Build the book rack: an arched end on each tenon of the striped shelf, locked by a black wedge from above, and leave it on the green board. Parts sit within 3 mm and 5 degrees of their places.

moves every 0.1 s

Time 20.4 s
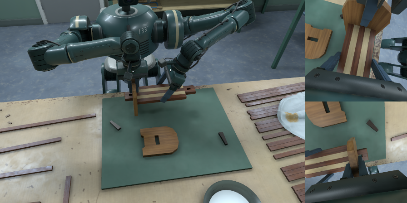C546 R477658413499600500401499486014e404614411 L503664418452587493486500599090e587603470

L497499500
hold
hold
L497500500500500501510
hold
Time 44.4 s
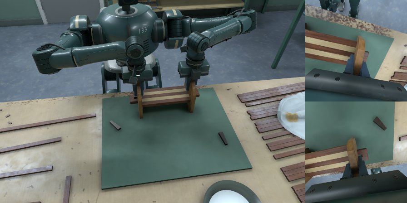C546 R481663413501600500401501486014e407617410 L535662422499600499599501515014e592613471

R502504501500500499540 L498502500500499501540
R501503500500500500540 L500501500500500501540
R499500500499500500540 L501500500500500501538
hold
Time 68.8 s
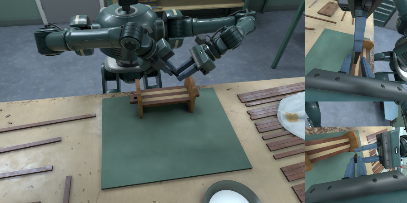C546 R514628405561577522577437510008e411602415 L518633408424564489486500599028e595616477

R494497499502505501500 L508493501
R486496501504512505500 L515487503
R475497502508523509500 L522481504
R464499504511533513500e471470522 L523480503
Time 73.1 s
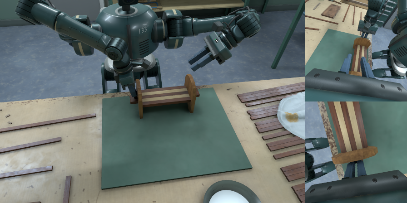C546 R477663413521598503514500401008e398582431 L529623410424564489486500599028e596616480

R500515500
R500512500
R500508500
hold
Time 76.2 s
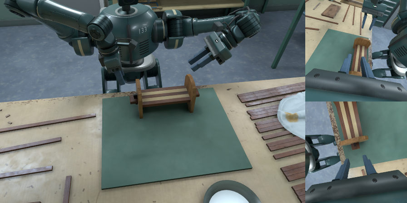C546 R467642411521598504515500401040e387579439 L529623410424564489486500599028e596616480

R495491499
hold
R500500500
hold
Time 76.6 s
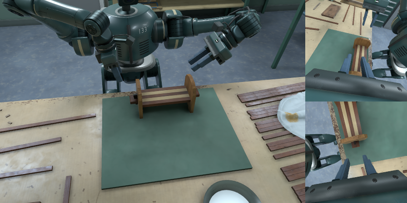C546 R465638411521598504515501401040e386579440 L529623409424564489486500599028e596616480

hold
hold
hold
hold
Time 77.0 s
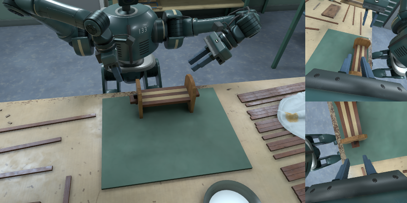C546 R465638411521598504515501401040e386579440 L529623409424564489486500599028e596616480

hold
hold
hold
hold
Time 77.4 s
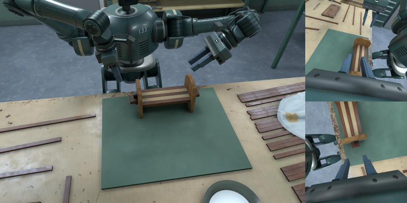C546 R465638411521598504515501401040e386579440 L529623409424564489486500599028e596616480

done
